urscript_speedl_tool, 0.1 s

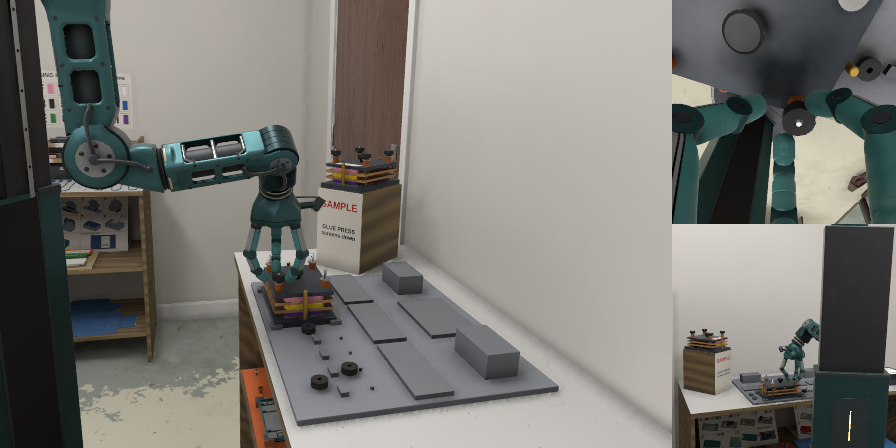R -101 324 937, 0 100 0, 10 0 -100, 33, tips 0 -24 152, 24 14 154, -20 12 153. Base. Camera 425, 1 24 97, 100 -3 0

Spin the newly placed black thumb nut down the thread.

speedl(in_tool([-0.072, 0.025, -0.001, 0.00, 0.00, 0.00]), a=5)
rq_move(201)
set_thumb([0.000, 0.000, 0.000])
set_index([-0.001, -0.007, -0.011])
set_middle([0.000, 0.000, 0.000])
set_base([0.000, 0.000, 0.00])
